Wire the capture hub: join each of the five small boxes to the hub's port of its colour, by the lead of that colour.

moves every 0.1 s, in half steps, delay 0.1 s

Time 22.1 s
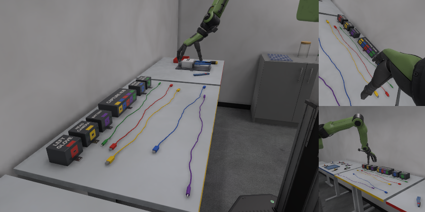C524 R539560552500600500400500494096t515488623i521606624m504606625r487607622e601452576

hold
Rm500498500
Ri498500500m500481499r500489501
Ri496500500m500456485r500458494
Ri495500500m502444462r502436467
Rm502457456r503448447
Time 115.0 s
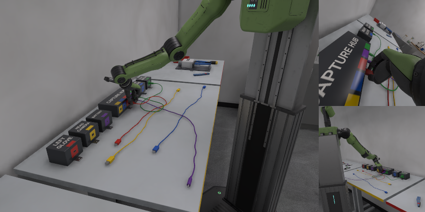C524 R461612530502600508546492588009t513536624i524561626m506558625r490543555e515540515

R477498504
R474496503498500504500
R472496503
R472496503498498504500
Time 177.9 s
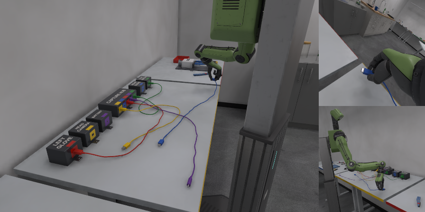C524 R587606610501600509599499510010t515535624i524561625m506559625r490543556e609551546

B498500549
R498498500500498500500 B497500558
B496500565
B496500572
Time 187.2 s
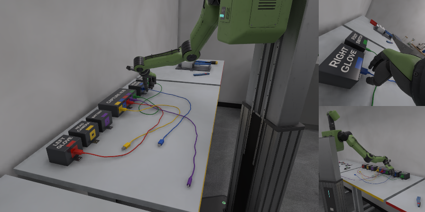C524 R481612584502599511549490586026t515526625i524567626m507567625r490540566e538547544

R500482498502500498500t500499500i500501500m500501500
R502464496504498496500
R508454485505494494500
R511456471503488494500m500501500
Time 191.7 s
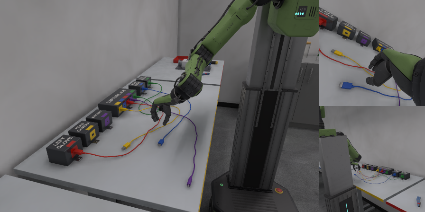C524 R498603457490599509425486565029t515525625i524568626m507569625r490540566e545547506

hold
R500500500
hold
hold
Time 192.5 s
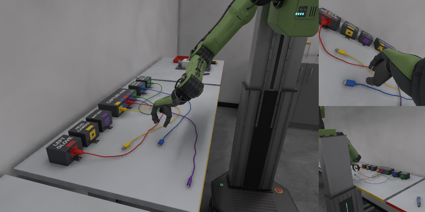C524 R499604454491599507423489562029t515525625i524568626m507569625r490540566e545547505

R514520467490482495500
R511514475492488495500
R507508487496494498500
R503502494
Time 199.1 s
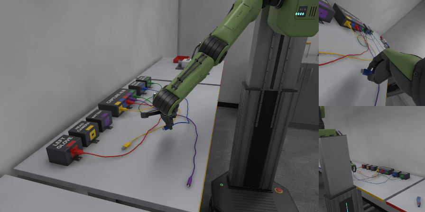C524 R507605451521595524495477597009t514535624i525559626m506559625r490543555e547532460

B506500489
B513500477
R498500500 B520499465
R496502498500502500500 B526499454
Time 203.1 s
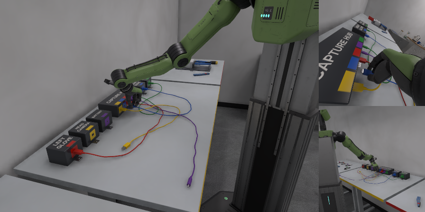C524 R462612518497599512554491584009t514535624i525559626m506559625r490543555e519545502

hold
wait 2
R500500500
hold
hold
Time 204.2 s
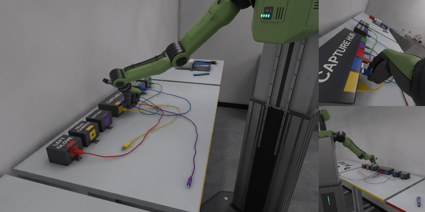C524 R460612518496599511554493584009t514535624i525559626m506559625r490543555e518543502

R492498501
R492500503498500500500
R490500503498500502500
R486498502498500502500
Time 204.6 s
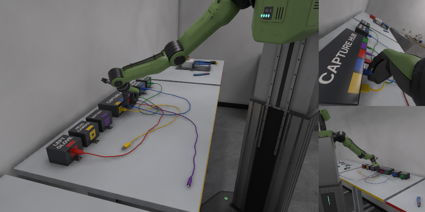C524 R458612519496599509554494584009t513535624i525559626m506559625r490543555e516542501

R484498502498500502500
R486498500498500502500
hold
hold
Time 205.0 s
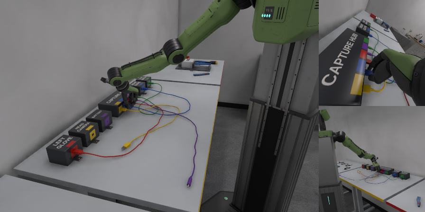C524 R457612519496600508554495584009t511536624i525559626m506560625r490543555e514540500

hold
R486498500
R482496500498498504500
R480496502t506521492i497487495m500490496
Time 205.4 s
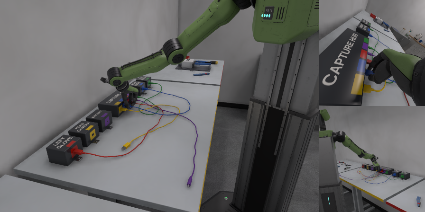C524 R457612519496600508554496584009t511536624i525560626m506560625r490543555e514540500

R478498502497498506500
R474498501
R472496501497498506500
hold
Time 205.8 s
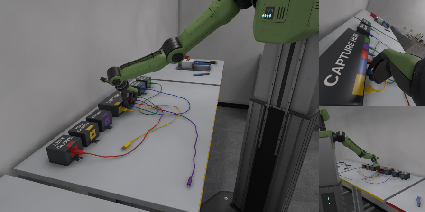C524 R456612519495600507554497584009t511537623i525560626m505561625r490543555e513539499

hold
hold
R476498501497498506500t506522492i497484495m501488495
R474498501t506522491
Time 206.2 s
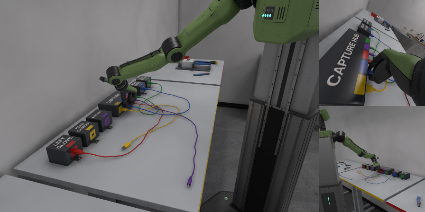C524 R456612519495600506554497584009t511537623i525561626m505561625r490543555e512538499

R472498503
R469498505497496508500t506522491
R467498504
hold
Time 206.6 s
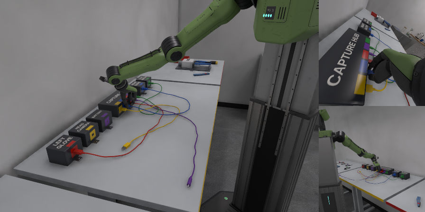C524 R456612519496600505554498584009t512538623i525561627m505561625r490543555e511537498

hold
R480500502502498504500
R492500501504498502500
R502500500506498501500
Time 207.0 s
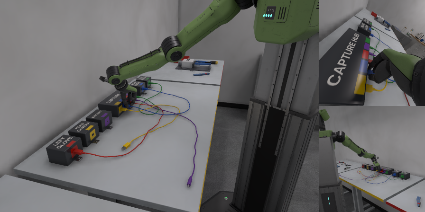C524 R456612519495600505554498584009t512538624i525561627m506561625r490543555e511538498

R510502499506498501500i496484494
R510502499504500500500t504515494i497489495m499492496r500499502
Rt502501499i498499498m499501499r500499505
Rt502492500i500506499m499507500r500498510
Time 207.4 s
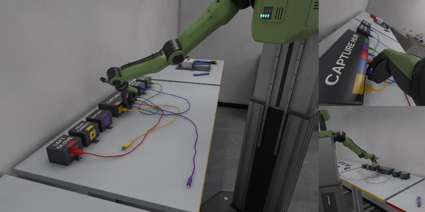C524 R456612519495599509554495584009t514536624i525560626m507559625r490543556e514541500

Rt502491500i500508499m500509501
R504500498t501491500i499508500
Rt500495500i499503500m500503500
Rt500499500
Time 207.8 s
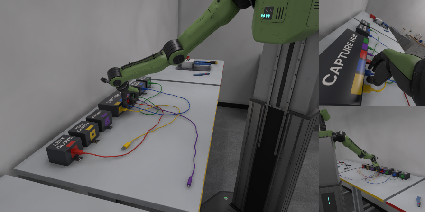C524 R457612519495599509554495584025t515527624i524567625m506567625r490540565e515541500

R500500498m500499500
R509500495502500500500
R517500494504498498500
R519500494
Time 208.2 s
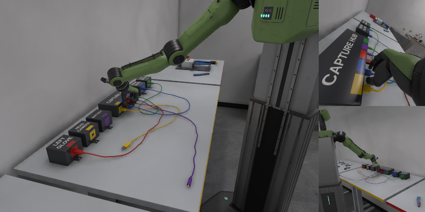C524 R458612519496599509554494584027t515526624i524568625m506567625r490541566e515541501

R512500497502500500500
R506500497
hold
R500498500500500500500
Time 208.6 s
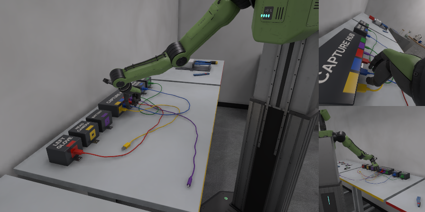C524 R461612518496599511554493584026t515526624i524568625m506567625r490541566e518544502

hold
hold
R500500500
R500490500500500498500t500499500i500501500m500502500
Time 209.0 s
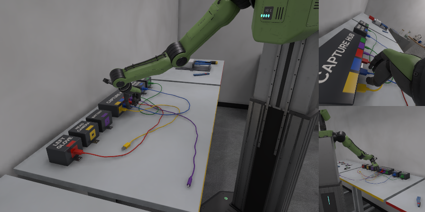C524 R461612518496599511554493584026t515526624i524568625m506567625r490541566e518544502

R502472498503500494500
R502460498501498490500
R502460500498494484500
R500470502496484483500
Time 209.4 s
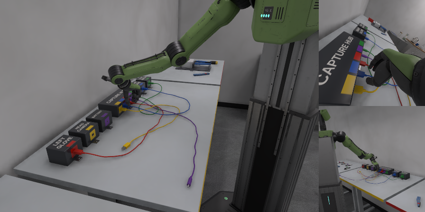C524 R461606518501599512552489584029t515525624i524568625m506569625r490541566e518543503

R500488502495472491500
R504502500496464500500
R506506499498462504500
R508504499498460504500
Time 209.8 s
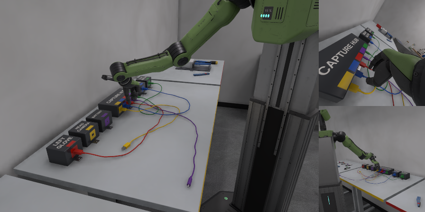C524 R461604518504599510534489594029t515525624i524568625m506569625r490541566e520544507

R508504497498460504500
R509504495497460506500
R511502493497460506500
R513500491498464504500
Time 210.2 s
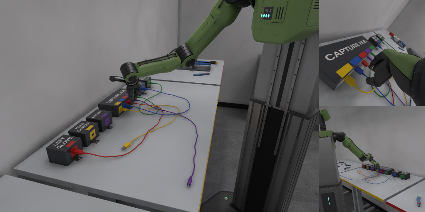C524 R463605518498600508506492599029t515525624i524568625m506569625r490541566e529548516

R511498491498472502500
R507500493500484502500
R502500496500494500500
R500500498500498500500
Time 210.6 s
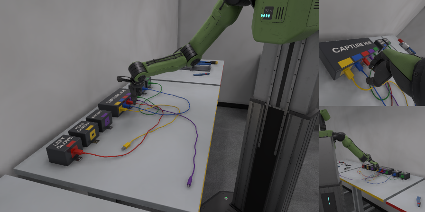C524 R465605516495600507489493599029t515525624i524568625m506569625r490541566e535548522

hold
hold
B500500504
R500500500 B499500514
B498500529
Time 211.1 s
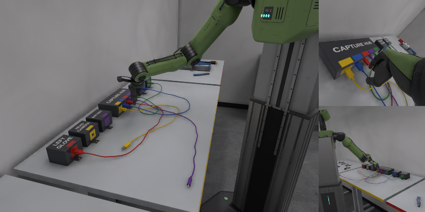C524 R465605516495600507488493599029t515525624i524568625m506569625r490541566e535548522

R500500498 B496500544
R500500496 B495500557
B494500566
R500498498 B494500573
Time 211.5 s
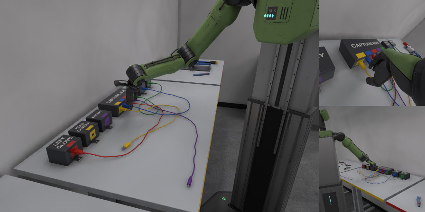C524 R461605500494600506477493597029t515525624i524568625m506569625r490541566e530548514

B494500576
B494500576
B495500572
B495500566
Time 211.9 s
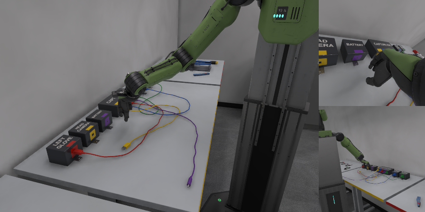C524 R458605468493600505457493590029t515525624i524568625m506569625r490541566e523548496

B496500556
B496500543
B498500528
R500500502 B499500512
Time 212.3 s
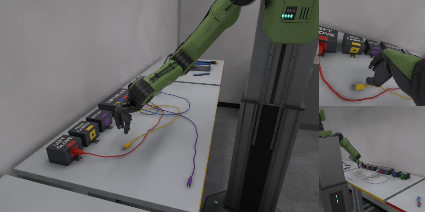C524 R461605443492600504443493582029t515525624i524568625m506569625r490541566e520548482

R500502504
R500502502
hold
hold
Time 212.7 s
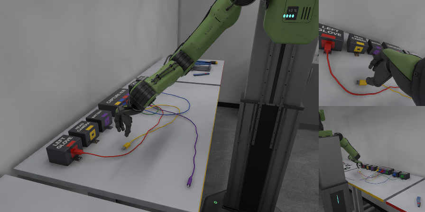C524 R462605440492600504441492580029t515525624i524568625m506569625r490541566e520548480

hold
R504502500500496500500
R508506503500490500500
R514508504500482500500
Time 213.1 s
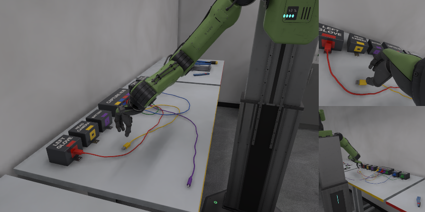C524 R462605440492600503440493579029t515525624i524568625m506569625r490541566e520548481

R518510504498478500500
R518510504498478500500
R518510504498480498500
R514506502500484498500
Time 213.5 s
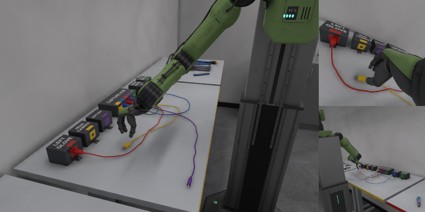C524 R466607441492600501429494570029t515525624i524568625m506569625r490541566e522548487

R510506501500488500500
R506502501500492500500
hold
hold
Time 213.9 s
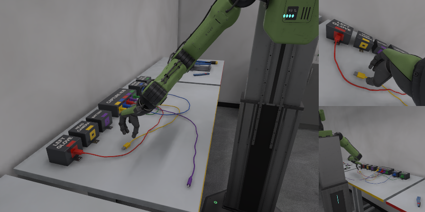C524 R467608442493600500423494564029t515525624i524568625m506569625r490541566e523548491

hold
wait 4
R496514498498500498500
R492528497
R490542497496498496500
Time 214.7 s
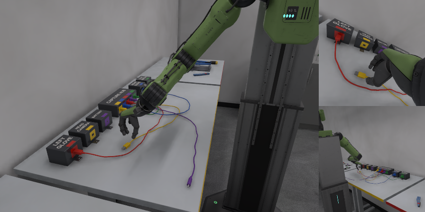C524 R467610441494600500423495564029t515525624i524568625m506569625r490541566e524548490

R490548499497498494500
R494542499
R498526500498500496500
R500512500
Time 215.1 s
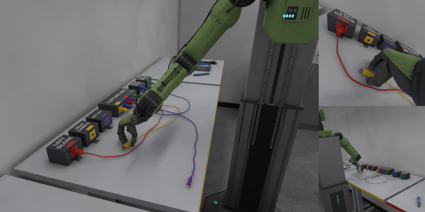C524 R465619441497600498423499563029t515525624i524568625m506569625r490541566e525550487

hold
hold
Rt500503500i500497500m500497500
Rt500504500i500496500m500496500
Ri500496500
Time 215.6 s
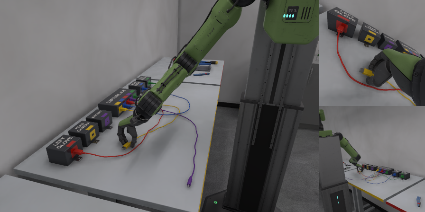C524 R465619441498600498423500563027t515526624i524567625m506568625r490541566e525551486

Rt500504500i500496500m500496500
Rt500504500i500496500m500496500
Rt500504500i500496500m500496500
Rt500505500i500495500m500496500
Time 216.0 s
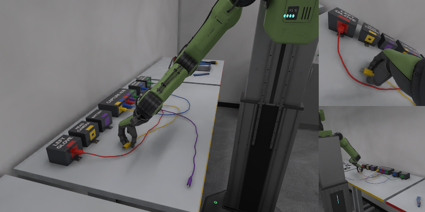C524 R466619440498600497423500563020t515528624i524562625m506563625r490541566e525551486

R498504504500502500500i500495500m500496500
Rt501506500i500495500m500496500
Rt501506500i500495500m500496500
Rt502501500i500500499m500496500
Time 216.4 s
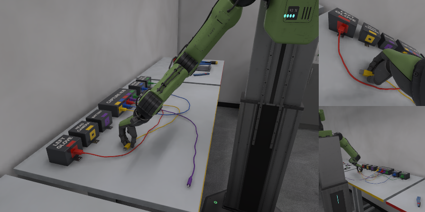C524 R466619440498600497423500564013t513530625i524558626m506558625r490541566e525551486

Rt502506499i499497499m500499500
Rt503514496i498494498m500496498r500500498
Rt503522493i498490497m500494496r500500497
R497504508t504523492i498490496m500493496
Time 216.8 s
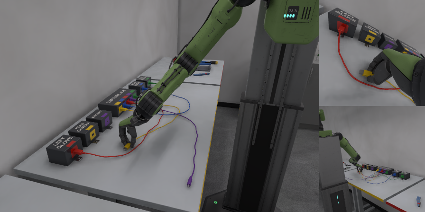C524 R466619440498600497423500564011t514531625i524557626m506557625r490541565e525551486

Rt503522492i498489496m499492496r500500497
Rr500500497
hold
Rr500501497
